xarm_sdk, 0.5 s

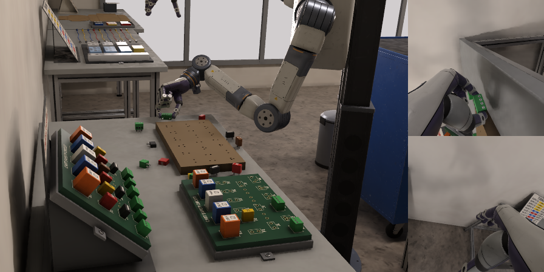R 614 -64 327, 0 0 -100, 100 0 0, 96, tips 15 -12 123, 21 106 124, 4 106 125, -13 107 122, -28 104 102. L 526 225 27, -9 77 -63, -99 -11 0, 16, tips 15 -25 124, 16 -69 126, 7 -43 68, -10 -40 61, -21 -40 55. Base. Camera 149 1815 554, 14 -93 -35, -99 -17 4
right.set_servo_cartesian([613.8, -64.0, 327.1, -180.0, 0.0, 90.0])
right.set_gripper_position(850)
right.move_thumb(14.9, -12.0, 123.1)
right.move_index(21.1, 105.6, 124.2)
right.move_middle(3.9, 106.3, 125.3)
right.move_ring(-12.5, 106.7, 121.6)
right.move_little(-28.1, 104.4, 102.2)
left.set_servo_cartesian([525.8, 225.3, 27.0, 179.6, 50.6, -83.9])
left.set_gripper_position(141)
left.move_thumb(15.1, -25.3, 124.2)
left.move_index(15.6, -69.0, 125.7)
left.move_middle(6.6, -43.4, 68.5)
left.move_ring(-9.9, -40.0, 60.8)
left.move_little(-20.7, -40.0, 54.6)
base.move(0.0, 0.0, 0.0)

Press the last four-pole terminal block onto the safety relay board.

right.set_servo_cartesian([613.7, -63.9, 327.1, -180.0, 0.0, 90.0])
left.set_servo_cartesian([463.5, 309.2, 64.8, 179.8, 33.6, -63.0])
left.set_gripper_position(8)
left.move_thumb(16.1, -39.6, 121.0)
left.move_index(17.2, -54.6, 122.4)
left.move_middle(6.5, -43.5, 64.1)
left.move_ring(-9.9, -41.2, 57.4)
left.move_little(-21.2, -41.0, 51.8)
base.move(-0.1, 0.1, 0.0)
